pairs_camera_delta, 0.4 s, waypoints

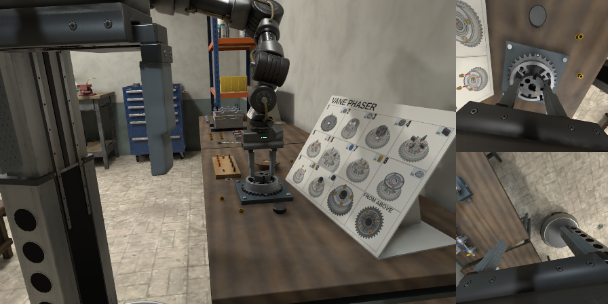R -107 2 209, 3 96 28, -99 0 10, 110. L 98 56 831, 3 96 27, -99 6 -9, 47. Base. Camera 352, -3 -96 -27

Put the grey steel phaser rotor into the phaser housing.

R: position x=+0 y=+0 z=+0 | L: position x=+1 y=+10 z=+3 grip=-10 | base forward=+0 left=+0 turn_left=+0.0
